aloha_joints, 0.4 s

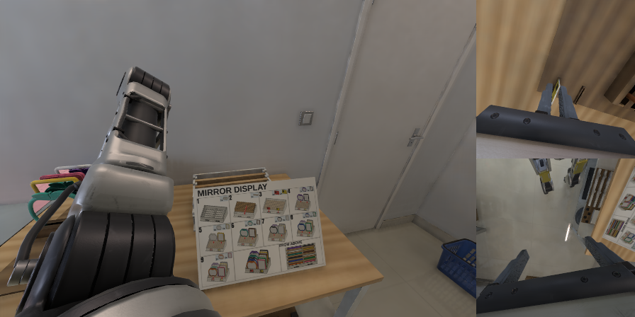R joints 127 37 -90 112 -54 98 -102, 324 -110 404, 0 0 -100, 0 100 0, 110. L joints 147 54 92 108 64 35 17, -3 581 104, 0 0 -100, 26 97 0, 14. Torso joints 476. Base. Head 55 25. Camera 93 76 562, 52 74 -42, 82 -57 0
[2.563, 0.945, 1.602, 1.889, 1.122, 0.619, 0.292, 0.13, 2.215, 0.641, -1.576, 1.963, -0.945, 1.713, -1.774, 1.00, 0.476, 0.000, 0.000, 0.000, 0.961, 0.436]

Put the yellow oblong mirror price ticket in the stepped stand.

[2.544, 0.890, 1.709, 1.924, 1.087, 0.555, 0.264, 0.13, 2.215, 0.641, -1.576, 1.963, -0.945, 1.713, -1.774, 1.00, 0.476, 0.000, 0.000, 0.000, 0.960, 0.436]
